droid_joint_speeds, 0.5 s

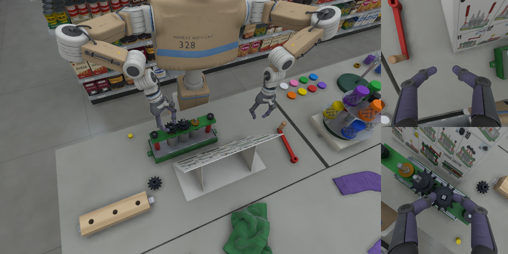R joints 109 45 -115 127 -52 -12 -147, 395 -193 199, 33 30 -89, 70 -71 2, 30, tips 0 -23 145, 0 23 147. L joints 110 34 -124 118 -60 -7 -102, 386 248 147, 19 -1 -98, -4 -100 0, 31, tips 0 24 146, 0 -23 146. Torso joints 594. Base. Camera 885 -230 944, -52 14 -84, 20 98 3

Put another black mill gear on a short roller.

[-0.05, 0.02, -0.01, -0.02, 0.05, -0.03, -0.08, 0.88, 0.000, -0.013, 0.007, 0.000, 0.017, 0.010, 0.00, 0.00, 0.00, 0.00, 0.00, 0.00, 0.00, 0.75, 0.000, 0.000, 0.000, 0.000, 0.000, 0.000, 0.000, 0.000, 0.000, 0.000]
